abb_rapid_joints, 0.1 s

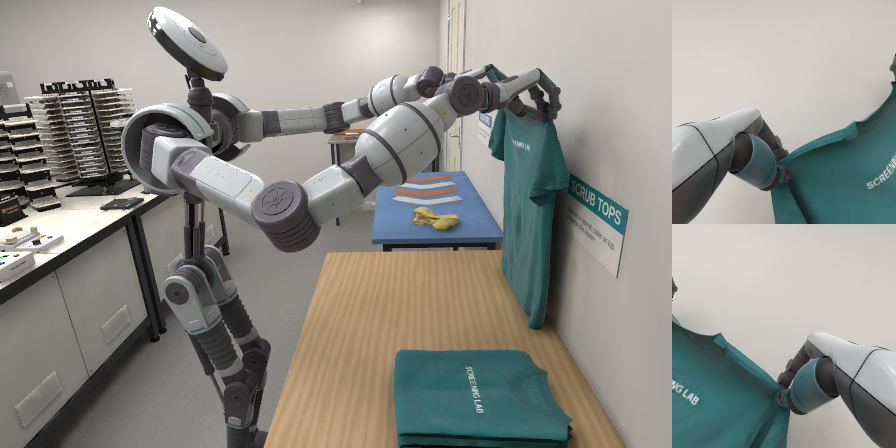R joints 81 38 -46 80 52 -33 14, 969 -202 614, 70 29 -65, 60 24 76, 0, tips 21 49 154, 31 64 156, 4 59 153. L joints 93 44 -67 81 50 -24 30, 964 202 616, 71 -29 -64, -60 24 -77, 0, tips 18 -49 153, 30 -62 155, 4 -61 153. Torso joints 558. Base. Camera 609 -1318 763, -13 93 -35, 99 11 -7
T_ROB_R: MoveAbsJ [81.1,38.2,-45.8,80.0,52.3,-32.6,14.0], vmax, fine, tool0;
T_ROB_R: g_MoveTo 0.0;
T_ROB_R: Set_thumb [21.1,48.7,153.6];
T_ROB_R: Set_index [31.0,64.5,155.5];
T_ROB_R: Set_middle [3.7,59.1,153.3];
T_ROB_L: MoveAbsJ [92.6,44.4,-66.6,81.0,50.5,-23.9,30.1], vmax, fine, tool0;
T_ROB_L: g_MoveTo 0.0;
T_ROB_L: Set_thumb [18.4,-49.2,153.3];
T_ROB_L: Set_index [30.0,-62.0,154.7];
T_ROB_L: Set_middle [4.1,-61.1,153.4];
Set_torso [558.3];
Set_base [0.0,0.0,0.0];

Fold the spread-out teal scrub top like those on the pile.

T_ROB_R: MoveAbsJ [79.1,40.5,-45.7,84.9,50.2,-34.6,17.4], vmax, fine, tool0;
T_ROB_R: g_MoveTo 0.6;
T_ROB_R: Set_thumb [26.0,85.9,135.4];
T_ROB_R: Set_index [27.8,36.7,142.3];
T_ROB_R: Set_middle [6.9,50.2,148.2];
T_ROB_L: MoveAbsJ [90.8,46.7,-65.7,85.8,48.6,-26.5,32.4], vmax, fine, tool0;
T_ROB_L: g_MoveTo 0.6;
T_ROB_L: Set_thumb [26.5,-86.7,136.0];
T_ROB_L: Set_index [27.9,-36.9,142.6];
T_ROB_L: Set_middle [7.0,-51.0,148.1];
Set_base [-0.1,0.0,0.0];
